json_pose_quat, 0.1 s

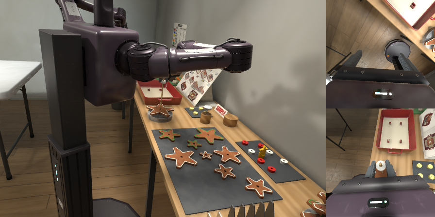R 434 40 230, 23 67 -71, 95 -32 0, 28. L 384 403 255, 0 0 -100, 5 -100 0, 110. Base. Camera -368 -758 555, 66 64 -40, 72 -68 10
{"right": {"position": [0.434, 0.040, 0.230], "rotation": [0.223, -0.751, -0.538, -0.311], "gripper": 0.028}, "left": {"position": [0.384, 0.403, 0.255], "rotation": [0.000, -1.000, -0.023, 0.001], "gripper": 0.110}, "base": [0.000, 0.000, 0.000]}

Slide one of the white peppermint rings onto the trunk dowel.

{"right": {"position": [0.435, 0.039, 0.186], "gripper": 0.024}}
